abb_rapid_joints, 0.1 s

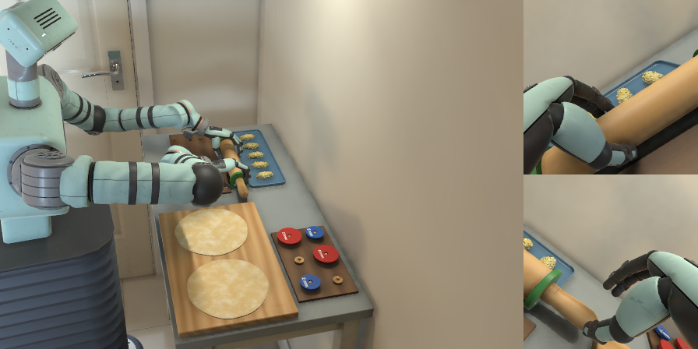R joints 87 29 -95 106 43 -102 152, 531 18 73, 48 13 -87, 88 -9 47, 42, tips 13 12 105, 18 66 106, 3 67 105. L joints 27 41 -20 102 53 -56 46, 570 205 32, 25 -35 -90, -95 10 -30, 38, tips 13 -14 104, 17 -65 105, 2 -65 106. Torso joints 260. Base. Camera 139 -1233 979, 29 78 -56, 94 -33 3
T_ROB_R: MoveAbsJ [86.8,29.5,-95.4,105.9,42.8,-101.6,152.3], vmax, fine, tool0;
T_ROB_R: g_MoveTo 42.2;
T_ROB_R: Set_thumb [12.8,11.9,104.6];
T_ROB_R: Set_index [18.1,66.1,105.5];
T_ROB_R: Set_middle [3.4,67.1,105.0];
T_ROB_L: MoveAbsJ [27.3,40.6,-19.7,101.5,52.7,-55.6,46.2], vmax, fine, tool0;
T_ROB_L: g_MoveTo 38.1;
T_ROB_L: Set_thumb [12.8,-13.9,104.4];
T_ROB_L: Set_index [16.9,-64.7,105.1];
T_ROB_L: Set_middle [2.3,-64.6,105.7];
Set_torso [260.5];
Set_base [0.0,0.0,0.0];

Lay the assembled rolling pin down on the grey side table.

T_ROB_R: MoveAbsJ [86.0,29.0,-95.9,104.7,41.4,-100.5,152.3], vmax, fine, tool0;
T_ROB_R: g_MoveTo 42.5;
T_ROB_R: Set_thumb [12.5,11.6,104.8];
T_ROB_L: MoveAbsJ [27.0,40.6,-19.7,101.3,52.5,-55.1,46.0], vmax, fine, tool0;
T_ROB_L: g_MoveTo 23.1;
T_ROB_L: Set_thumb [15.1,-43.0,96.3];
T_ROB_L: Set_index [16.8,-46.7,101.1];
T_ROB_L: Set_middle [2.9,-54.3,103.2];
